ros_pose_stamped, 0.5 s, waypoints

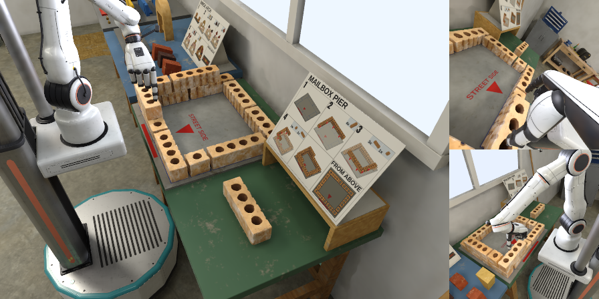R 358 179 199, -1 1 -100, 1 -100 -1, 87, tips 22 -7 176, 21 140 178, 9 62 101, -14 59 86, -31 57 80. Base. Camera 167 -1084 961, 29 68 -67, 92 -40 -1
pose: {position: {x: 0.3577, y: 0.1791, z: 0.1988}, orientation: {x: -1.000, y: -0.003, z: 0.004, w: 0.004}}
gripper: {position: 0.0865}
thumb: {thumb_x: 0.0220, thumb_y: -0.0067, thumb_z: 0.1763}
index: {index_x: 0.0215, index_y: 0.1402, index_z: 0.1783}
middle: {middle_x: 0.0093, middle_y: 0.0620, middle_z: 0.1012}
ring: {ring_x: -0.0138, ring_y: 0.0590, ring_z: 0.0861}
little: {little_x: -0.0309, little_y: 0.0567, little_z: 0.0801}
base: {forward: 0.0000, left: 0.0000, turn_left: 0.000}

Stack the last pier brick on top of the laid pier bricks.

pose: {position: {x: 0.4037, y: -0.0154, z: 0.1792}, orientation: {x: -1.000, y: 0.001, z: 0.019, w: -0.001}}
gripper: {position: 0.0872}
thumb: {thumb_x: 0.0210, thumb_y: -0.0078, thumb_z: 0.1763}
index: {index_x: 0.0215, index_y: 0.1401, index_z: 0.1783}
middle: {middle_x: 0.0083, middle_y: 0.0623, middle_z: 0.1044}
ring: {ring_x: -0.0138, ring_y: 0.0568, ring_z: 0.0931}
little: {little_x: -0.0300, little_y: 0.0559, little_z: 0.0842}
base: {forward: 0.0001, left: 0.0001, turn_left: 0.000}
